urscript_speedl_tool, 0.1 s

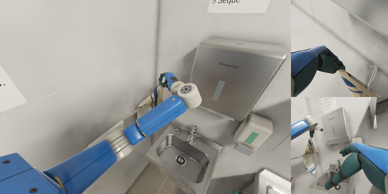R 265 510 92, -54 44 72, 59 -41 69, 96, tips 15 -12 123, 21 106 124, 4 106 125. L 94 322 556, -33 72 61, 14 68 -72, 0, tips 11 -54 120, 20 -43 123, 4 -64 124. Base. Head 14 36. Camera 1718, 0 58 81, 100 0 0

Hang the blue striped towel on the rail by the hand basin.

speedl(in_tool([0.000, 0.000, 0.000, 0.00, 0.00, 0.00]), a=5) # right
rq_move(0) # right
set_thumb([0.000, 0.000, 0.000]) # right
set_index([0.000, 0.000, 0.000]) # right
set_middle([0.000, 0.000, 0.000]) # right
speedl(in_tool([0.079, 0.157, 0.015, -0.03, 0.11, 0.20]), a=5) # left
rq_move(255) # left
set_thumb([0.000, 0.000, 0.000]) # left
set_index([0.000, 0.000, 0.000]) # left
set_middle([0.000, 0.000, 0.000]) # left
set_base([0.000, 0.000, 0.00])
set_head([0.00, 0.00])
